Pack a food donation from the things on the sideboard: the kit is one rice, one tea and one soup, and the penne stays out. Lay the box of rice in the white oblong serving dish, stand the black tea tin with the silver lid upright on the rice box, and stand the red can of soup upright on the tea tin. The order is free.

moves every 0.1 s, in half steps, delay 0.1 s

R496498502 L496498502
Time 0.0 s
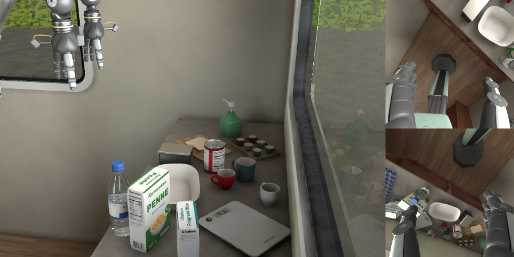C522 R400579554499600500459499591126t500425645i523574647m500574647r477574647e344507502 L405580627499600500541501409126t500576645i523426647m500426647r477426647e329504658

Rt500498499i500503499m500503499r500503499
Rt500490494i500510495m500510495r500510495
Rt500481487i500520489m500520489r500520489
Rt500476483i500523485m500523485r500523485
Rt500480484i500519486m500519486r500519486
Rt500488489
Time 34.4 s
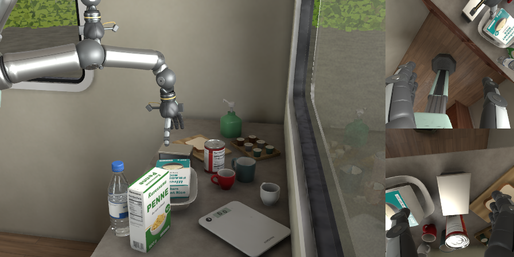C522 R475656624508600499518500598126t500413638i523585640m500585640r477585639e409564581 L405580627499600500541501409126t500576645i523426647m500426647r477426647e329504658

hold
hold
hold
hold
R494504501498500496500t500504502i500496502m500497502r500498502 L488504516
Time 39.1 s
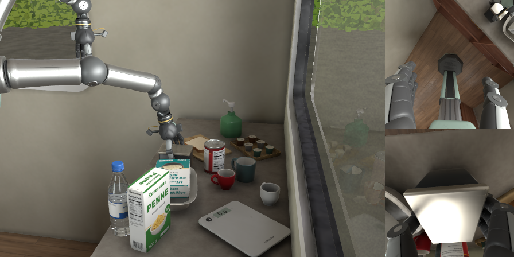C522 R477679626524597496517500599085t500450645i523551647m500553647r477550647e410578581 L388590658499600500541500409126t500576645i523426647m500426647r477426647e316503690

Rt500512500i500493500m500493500r500492500
Rt500517499i500490500m500490500r500489499
R496492499
R496472499t500517499i500490500m500493500r500488500
R495446496501500498500t500518499i500490500m500493500r500488500
R491420488506492499500
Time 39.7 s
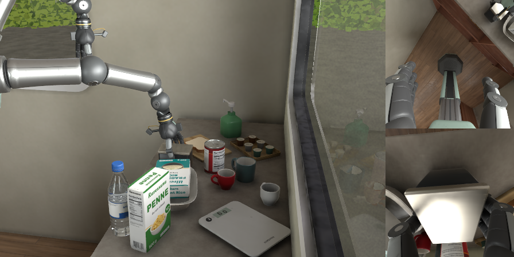C522 R477675626524597496517500599078t500452645i523548647m500548647r477548647e411574578 L388590658499600500541500409126t500576645i523426647m500426647r477426647e316503690

R490402477511482498500
R488400469516474499500e509428402
R488406463518470499500e501438398
R487412460518468499500e494452395
R488416459518466499500e489466399
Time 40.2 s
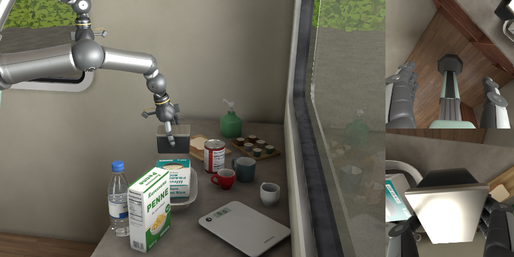C522 R475651619524596513496488599078t500452645i523548647m500548647r477548647e412556550 L388590658499600500541500409126t500576645i523426647m500426647r477426647e316503690

R487420450517468498500e482468404
R490422437514472498500
R491442418506484499500
R494468405497498500500
R499496399487512500500
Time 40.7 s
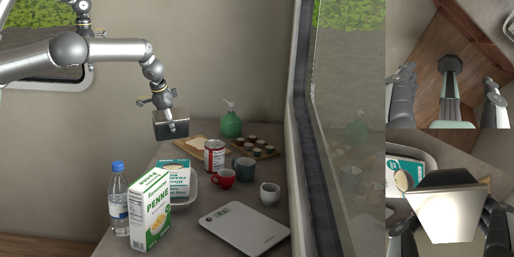C522 R474633602521594528474478594078t500452645i523548647m500548647r477548647e406550525 L388590658499600500541500409126t500576645i523426647m500426647r477426647e317503690

R502520404480522500500
R505534411477528500500
R503542417477528500500
R502544431480522500500
R500546447486518499500
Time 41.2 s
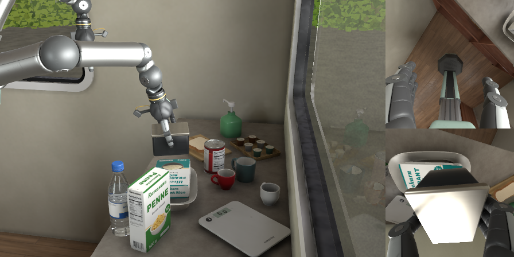C522 R475641576524597506495495600078t500452645i523548647m500548647r477548647e405553521 L389590658499600500541500409126t500576645i523426647m500426647r477426647e317503690

R498544469493512500500
R498538489497504500500 L494498501
R497520500
hold
R495496504
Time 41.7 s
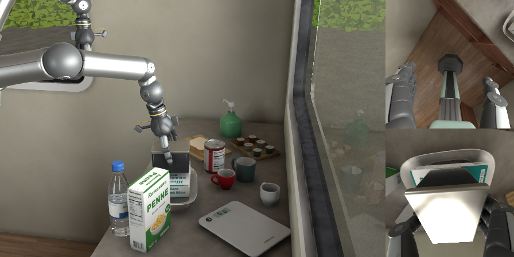C522 R476651570524597500501500600078t500452645i523548647m500548647r477548647e406556521 L388590658499600500541501409126t500576645i523426647m500426647r477426647e316503690

hold
hold
hold
hold
R498496503
hold
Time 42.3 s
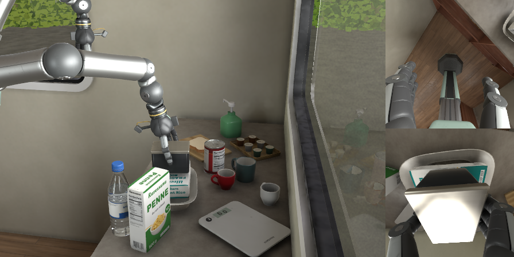C522 R476651570524597500501500600078t500452645i523548647m500548647r477548647e406556521 L388590658499600500541501409126t500576645i523426647m500426647r477426647e316503690

hold
hold
hold
R497500498
R496504495
R496506495
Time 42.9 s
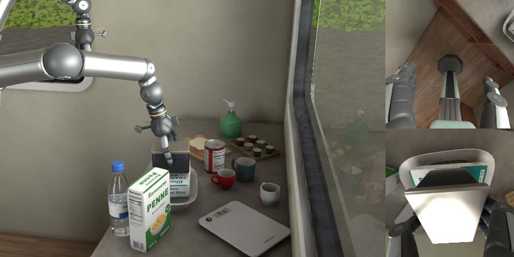C522 R476651570524597500501500600078t500452645i523548647m500548647r477548647e406557521 L388590658499600500541500409126t500576645i523426647m500426647r477426647e316503690

R497506498499498502500
R497506498
R496506499
R496506499
R497508500
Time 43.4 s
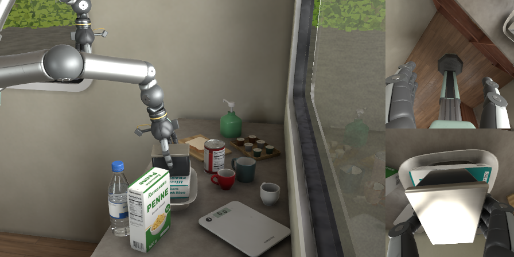C522 R476654569524597500500500600078t500452645i523548647m500548647r477548647e406558521 L388590658499600500541500409126t500576645i523426647m500426647r477426647e316503690

R497496500
hold
hold
hold
hold
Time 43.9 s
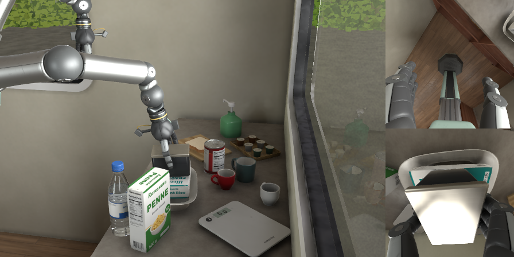C522 R476654569524597500500500600078t500452645i523548647m500548647r477548647e406558521 L388590658499600500541501409126t500576645i523426647m500426647r477426647e317503690

hold
Rt500514499i500492500m500495500r500491500
R497498500t500505500i500497500m500498500r500497500
Rt500499500i500501500m500501500r500501500
hold
Ri500501500m500501500r500501500
Rt500499500i500501500m500501500r500501500
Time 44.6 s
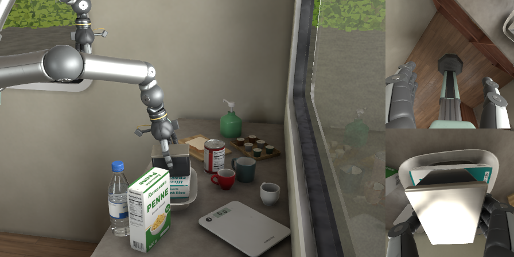C522 R476654569524597500500500600082t500450645i523550647m500550646r477549647e406558521 L388590658499600500541500409126t500576645i523426647m500426647r477426647e316503690

Rt500497500i500503500m500503500r500503500
Rt500492500i500506500m500506500r500506500
Rt500487499i500509500m500509500r500509500
R496492502t500488500i500511500m500511500r500511500
R492472501t500490500i500512500m500511500r500511500
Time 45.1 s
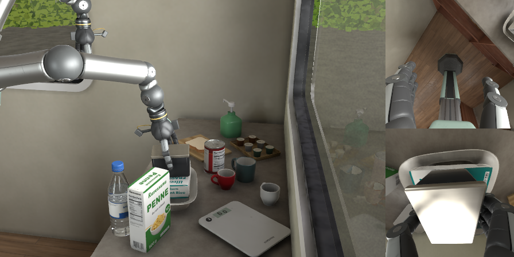C522 R476653569524597500500500600101t500440645i523559647m500559647r477558647e406558521 L388590658499600500541500409126t500576645i523426647m500426647r477426647e316503690

R488450503500500497500t500492500r500508500
R489428514499500494500i500504500
R494420531498502489500
R508428556498504479500t500499500m500501500
R521446576497504470500e509472547
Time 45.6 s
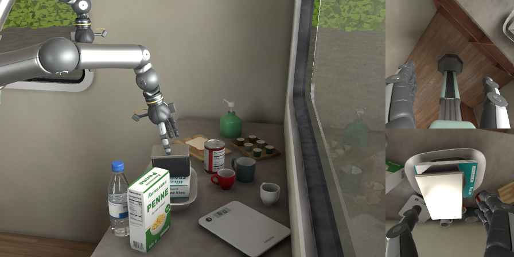C522 R476636576533595499502500600116t500432645i523567647m500566647r477566647e405551522 L388590658499600500541501409126t500576645i523426647m500426647r477426647e316503690

R529468587496504465500
R533488590496506465500
R534512588496506465500
R533532585498506463500
R530552580498504466500
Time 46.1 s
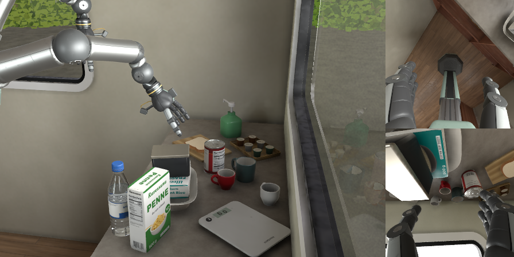C522 R487637602563577494507502600117t500432645i523567647m500567647r477567647e410551541 L388590658499600500541500409126t500576645i523426647m500426647r477426647e317503690

R529564574498504469500e519546597
R529568567497504470500e514564588
R527568563499502472500e513580580
R528564549500502477500e507576570
R528554536499502482500
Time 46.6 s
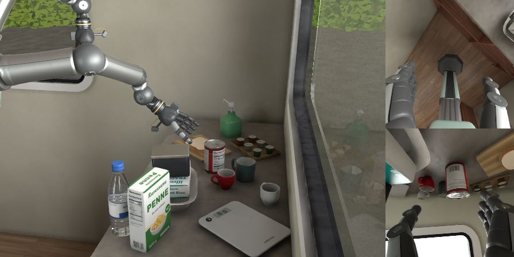C522 R494653618578561492510500599117t500432645i523567647m500567647r477567647e413567563 L388590658499600500541500409126t500576645i523426647m500426647r477426647e316503690

R528540519498502489500
R526528505499500494500
R517514498e498526506
hold
hold
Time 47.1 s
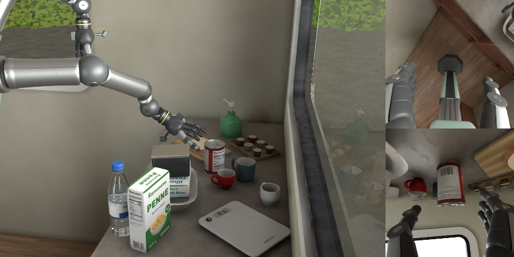C522 R500660620582557491511501599117t500432645i523567647m500567647r477567647e413575569 L388590658499600500541500409126t500576645i523426647m500426647r477426647e316502690

R497498500
R497498500
hold
hold
R514506498t500504500i500498500m500497500r500497500
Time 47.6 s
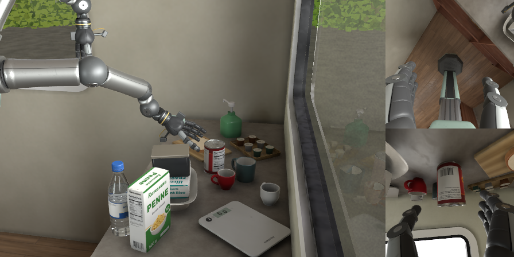C522 R500660620582557491511500599117t500432645i523567647m500567647r477567647e413575569 L388590658499600500541500409126t500576645i523426647m500426647r477426647e316503690

R531514498t500505500i500496500m500495500r500495500
R540524497
R541526498t500503500i500496500m500495500r500496500
R539526494i500496500m500496500r500496500e490550523
R534522495t500502500
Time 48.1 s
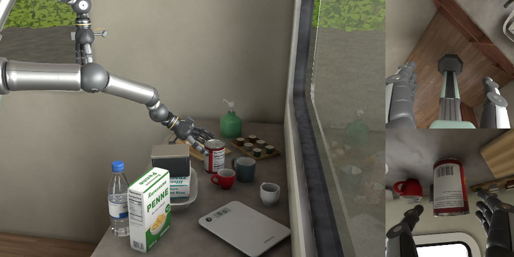C522 R511667620581557491511501599104t500437645i523561647m500560647r477560647e411584574 L388590658499600500541500409126t500576645i523426647m500426647r477426647e316503690

R526518492t500503500i500497500
R520512497t500503501i500499500m500498500r500498500
R510506497t500499500m500499500r500499500
Rt500501500
Rt500508500i500496500m500496500r500496500
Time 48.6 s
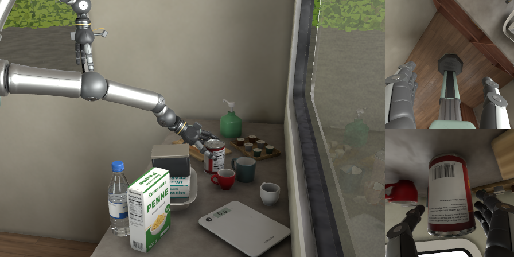C522 R516670619581557491511500599101t500439646i523559647m500558647r477558647e410590578 L388590658499600500541500409126t500576645i523426647m500426647r477426647e316502690

Rt500501500i500499500m500501500r500501500
hold
Rm500502500r500502500
R496498499
R494498498
hold
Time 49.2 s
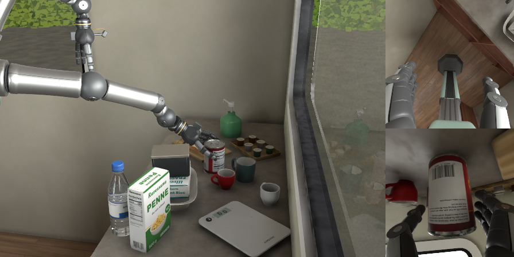C522 R516671619582557491511500599100t500440646i523558647m500558647r477558647e410590578 L388590658499600500541500409126t500576645i523426647m500426647r477426647e316503690

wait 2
Rt500504500i500498500m500497500r500497500
Rt500505500i500496500m500495500r500495500
hold
Ri500496500m500495500r500495500
Ri500496500m500495500r500495500
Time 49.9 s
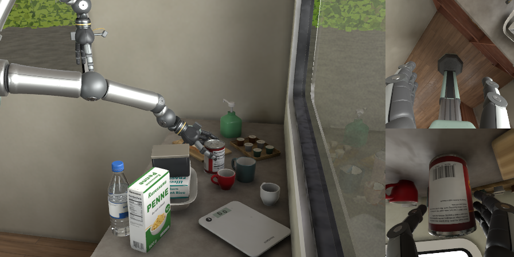C522 R516670619582557491511500599091t500444646i523554647m500554647r477554647e410590578 L388590658499600500541500409126t500576645i523426647m500426647r477426647e316503690

Rt500502500i500496500m500495500r500495500
Rt500503500i500496500m500495500r500495500
Rt500504499i500496500m500499500r500495500
Ri500496500m500501500r500495500
Rt500504500i500496500m500501500r500495500
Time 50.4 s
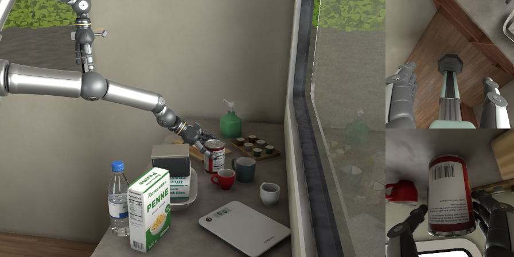C522 R516670619582557491511500599084t500448645i523549647m500549647r477546647e410590578 L388590658499600500541500409126t500576645i523426647m500426647r477426647e316503690

Rt500504500i500501500r500499500
Rt500504500r500501500
Rt500504500r500501500
Rt500504500
Ri500498500m500497500r500497500
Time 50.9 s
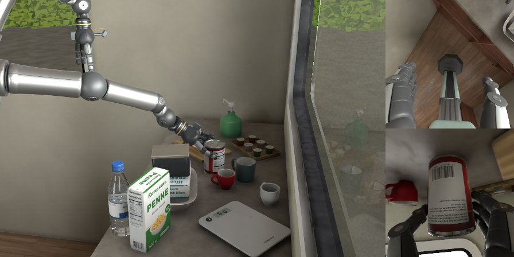C522 R516670619582557491511500599080t500452645i523550647m500550647r477547647e410590577 L388590658499600500541500409126t500576645i523426647m500426647r477426647e316502690

Rt500512499i500492500m500492500r500491500
Rt500522498i500487500m500487500r500486499
Rt500524497i500487500m500487500r500486499
R496482499t500525496i500486499m500486499r500485498
R494458498
R486428495500500500500r500486499
R471408488500498503500
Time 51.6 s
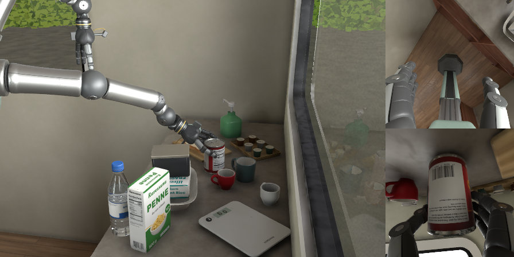C522 R516666619581557491511501599076t500454645i523547647m500547647r477544646e412584573 L389590658499600500541500409126t500576645i523426647m500426647r477426647e316502690

R456400482499496504500
R444398475499496504500e508416436
R434404471498496506500
R431406468498496506500
R432412464498496506500
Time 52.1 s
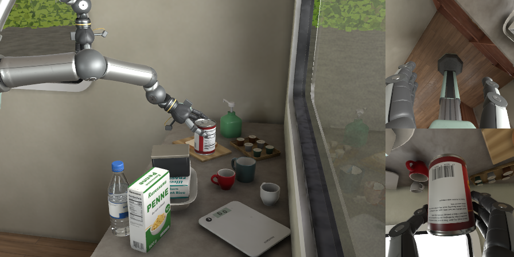C522 R503641613579561493507502600076t500454645i523547647m500548646r477544646e413562553 L388590658499600500541500409126t500576645i523426647m500426647r477426647e316503690

R432418454499496504500
R435426441500498503500e482454424
R437434430e477462418
R440442420501500498500e472472411
R445452411501500496500
